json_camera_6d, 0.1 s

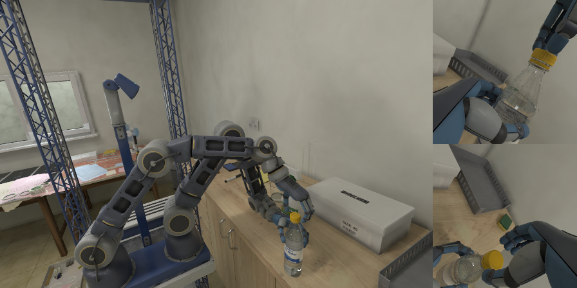R 244 207 613, 9 95 30, 71 15 -69, 45, tips 13 11 105, 18 68 105, 4 68 106, -11 68 102. L 248 310 649, -16 48 -86, -97 9 23, 47, tips 15 -10 105, 16 -70 105, 3 -70 106, -11 -69 103. Camera 1540, -9 -95 -30
{"right": {"position": [0.244, 0.207, 0.613], "rotation": [0.698, -0.275, 0.661, 0.710, 0.146, -0.689], "gripper": 0.045, "thumb": [0.013, 0.011, 0.105], "index": [0.018, 0.068, 0.105], "middle": [0.004, 0.068, 0.106], "ring": [-0.011, 0.068, 0.102]}, "left": {"position": [0.248, 0.310, 0.649], "rotation": [-0.188, -0.874, -0.449, -0.968, 0.088, 0.233], "gripper": 0.047, "thumb": [0.015, -0.010, 0.105], "index": [0.016, -0.070, 0.105], "middle": [0.003, -0.070, 0.106], "ring": [-0.011, -0.069, 0.103]}}

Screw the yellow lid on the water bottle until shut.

{"right": {"position": [0.244, 0.207, 0.612], "rotation": [0.417, -0.307, 0.855, 0.904, 0.045, -0.425], "gripper": 0.045, "thumb": [0.013, 0.011, 0.104], "index": [0.018, 0.068, 0.105], "middle": [0.004, 0.068, 0.106], "ring": [-0.011, 0.068, 0.102]}, "left": {"position": [0.252, 0.308, 0.649], "rotation": [-0.220, -0.863, -0.454, -0.963, 0.118, 0.243], "gripper": 0.032, "thumb": [0.017, -0.051, 0.091], "index": [0.017, -0.045, 0.100], "middle": [0.003, -0.057, 0.102], "ring": [-0.010, -0.064, 0.102]}}
